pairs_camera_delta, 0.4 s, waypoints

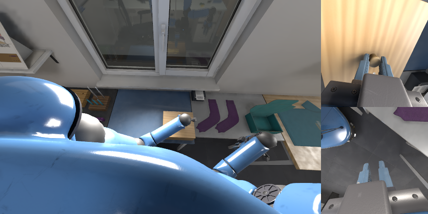R 509 265 713, 0 48 88, 75 -58 32, 22. L 149 129 860, 1 23 97, 6 -97 23, 26. Base. Camera 930, 0 -48 -88

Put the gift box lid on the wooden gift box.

R: position x=+0 y=+0 z=+0 | L: position x=+0 y=+0 z=-3 rotation rx=-0.7 ry=+0.0 rz=+0.1 grip=+15 | base forward=+0 left=+0 turn_left=+0.0
